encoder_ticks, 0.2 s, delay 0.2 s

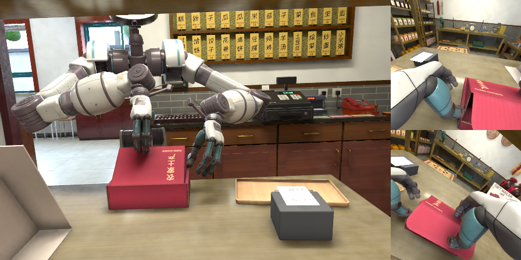R joints 82 27 -68 114 29 -102 79, 692 8 162, 5 -1 -100, 98 -20 5, 57, tips 22 19 153, 30 96 155, 6 97 154. L joints 62 52 -52 110 39 -53 82, 753 163 95, 15 -55 -82, -96 -28 1, 59, tips 21 -19 153, 30 -98 155, 6 -98 154. Torso joints 499. Base. Camera 1620 1 386, -96 18 -19, 19 98 -4
2987,2358,1272,3342,2375,882,2951,57,22,19,153,30,96,155,6,97,154,2755,2638,1456,3300,2493,1444,2985,59,21,-19,153,30,-98,155,6,-98,154,499,0,0,2048

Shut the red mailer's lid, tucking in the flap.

2975,2371,1199,3389,2206,903,2999,51,21,22,153,30,92,155,6,93,154,2750,2636,1454,3299,2481,1446,2988,63,19,-15,153,30,-98,155,6,-98,154,499,0,0,2048
